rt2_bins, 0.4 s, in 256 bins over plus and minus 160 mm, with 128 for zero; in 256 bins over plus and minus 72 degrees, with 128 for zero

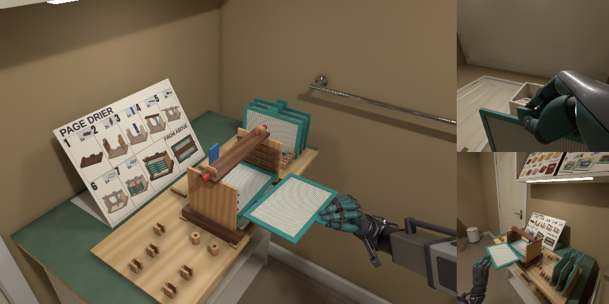R 546 -99 110, 65 76 8, -17 4 98, 1, tips 15 41 121, 23 59 122, 5 55 123, -8 28 64, -17 31 57. Base. Camera 351 481 695, 54 -61 -57, -74 -67 2

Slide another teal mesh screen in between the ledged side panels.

0 144 130 128 128 127 128 255 128 128 128 128 128 128 128 128 128 128 128 128 128 128 128 128 128 128
